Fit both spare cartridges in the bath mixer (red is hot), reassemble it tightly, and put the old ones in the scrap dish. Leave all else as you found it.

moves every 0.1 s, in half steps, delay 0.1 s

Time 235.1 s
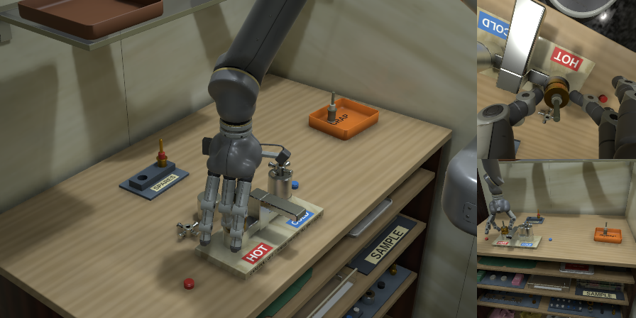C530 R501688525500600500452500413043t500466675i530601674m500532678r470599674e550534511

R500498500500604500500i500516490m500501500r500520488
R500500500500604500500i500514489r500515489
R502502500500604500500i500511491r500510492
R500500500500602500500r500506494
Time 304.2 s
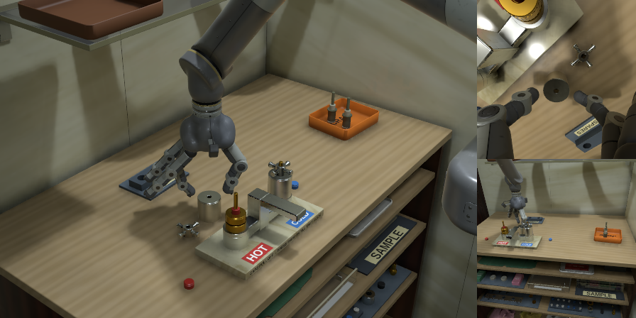C530 R487694555500600500401500488058t500458676i530625657m500539678r470625657e540553513

R500528500
R500516500t500504500m500496500
R500508500t500505500m500495500
R502504500t500505500
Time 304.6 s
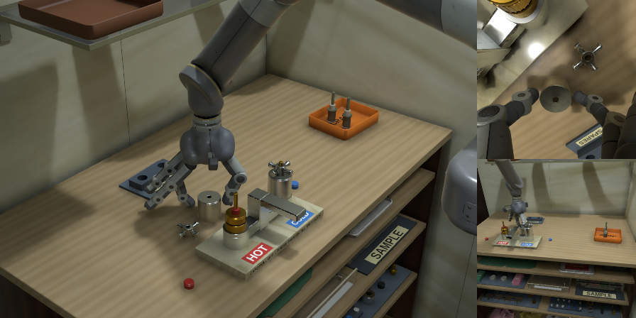C530 R486700555500600500401500489057t500459676i530625657m500539678r470625657e539558514

R502502500t500505500m500495500
Rt500505499i500499500m500493499r500499501
Rt500516495i500497503m500475492r500495504
Rt500528490i500493506m500459483r500493506
R500498500i500493506m500460483r500493506
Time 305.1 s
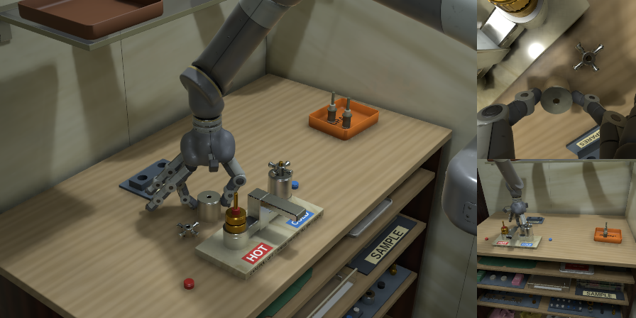C530 R487701555500600500401500489046t500464676i530623658m500533678r470624658e539559514

R500482498t500526492i500490508m500461485r500492506
R501464496t500524493i500492506m500463486r500492506
R506436487t500523493m500465487r500492506
R512416474t500522494i500497502m500466488r500492505
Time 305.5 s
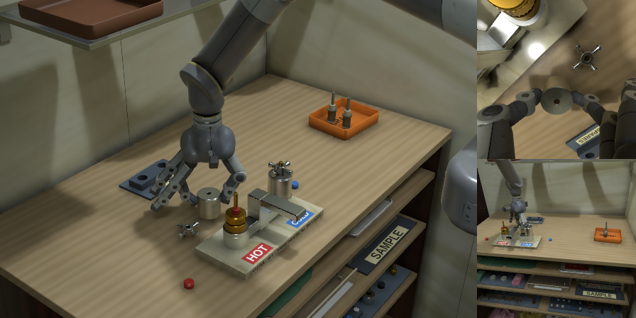C530 R487698554500600500401500489044t500466675i530611668m500533677r470614666e540556513

R517408463t500521494m500467489r500492505
R522412454m500468489r500493504
R527418446t500520494r500493504
R530422439m500469489r500494503e527420450
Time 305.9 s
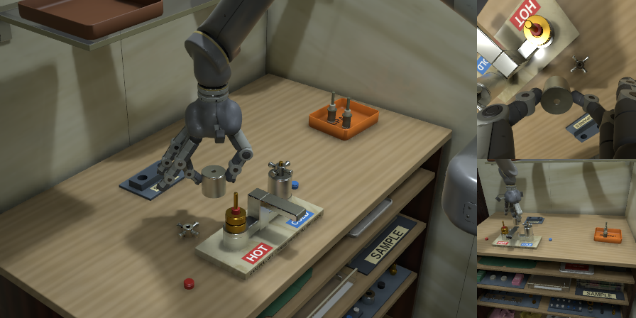C530 R491677545499600500401500489044t500465675i530606672m500533677r470604672e546532504

R531430433e529424447
R532440429t500519495m500470490r500496502e529434451
R531464435e524450458
R525486446r500497501
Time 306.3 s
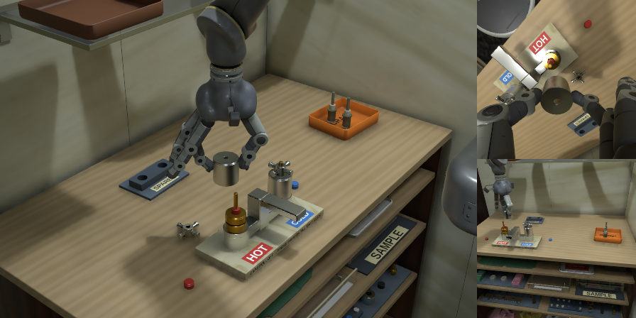C530 R497664533499600501401499489044t500465675i530606672m500533677r470599675e552520496

R515506465
R506516485r500498501
R502512498
R500504500
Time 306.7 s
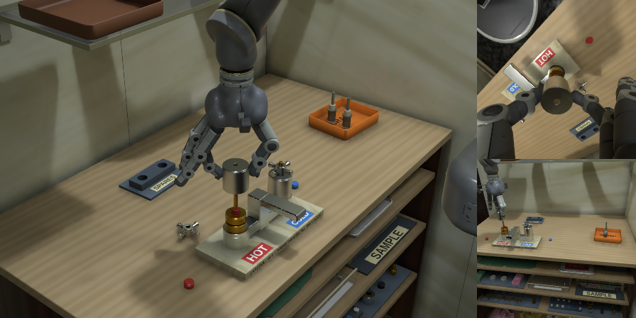C530 R501664525500600500401500489044t500465675i530606672m500533677r470596676e553517492

hold
hold
R500512500
R500526500
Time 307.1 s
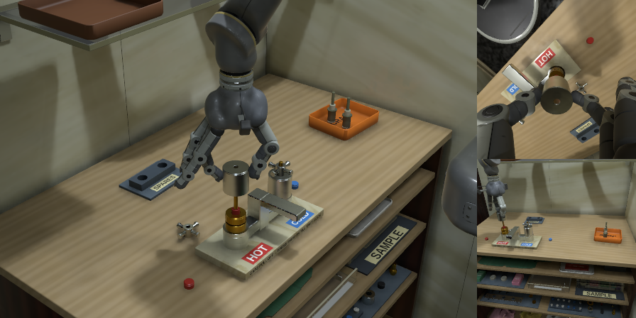C530 R501664525500600500401500489044t500465675i530606672m500533677r470595677e552518492

R500534500
R500538500
R500542500
R500542500
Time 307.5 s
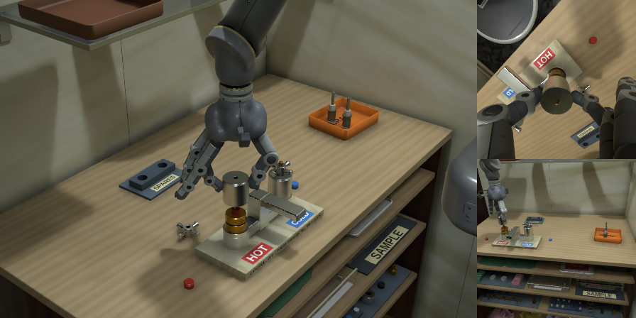C530 R501671525500600500401500489044t500465675i530606672m500533677r470595677e549521494

R500542500
R500542500
R500536500
R500530500
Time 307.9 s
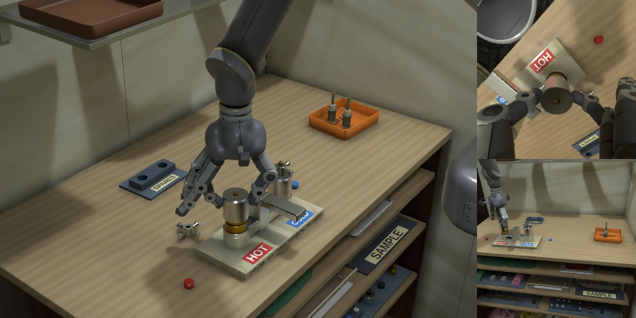C530 R501681525500600500401500489044t500465675i530606672m500533677r470595677e545528497

R500520500
R500512500
hold
hold
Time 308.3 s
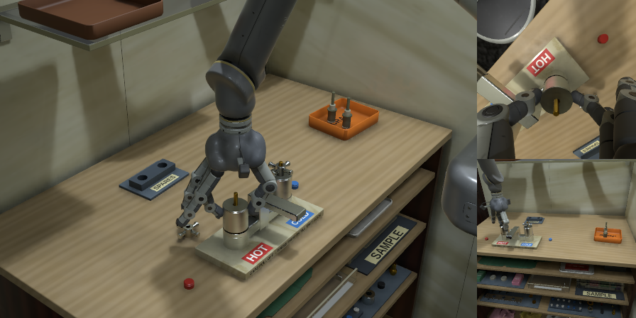C530 R501686525500600500401500489044t500465675i530606672m500533677r470595677e543531498

hold
Rt500514497i500502499m500478494
Rt500505499i500501500m500492498
Rt500499500m500501500
R500496500t500498500m500502500
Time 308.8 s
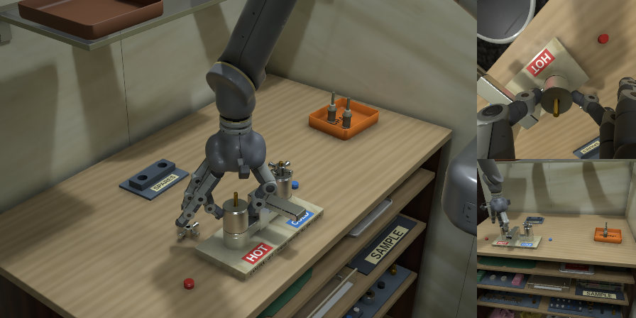C530 R501686525500600500401500489046t500464676i530607671m500534678r470595677e543531498

R500482500t500497500m500503500
R500466500t500496500m500503500
R500440500m500503500
R496422503i500506496r500509496
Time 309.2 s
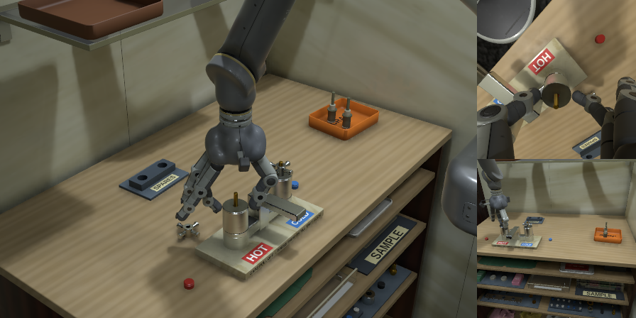C530 R501679525500600500401500489054t500461676i530605672m500538678r470595677e546526496

R485428508t500498500i500512491r500517491
R474452514t500504500i500518485m500496500r500528481
R457494524t500512500m500488500
R448532530
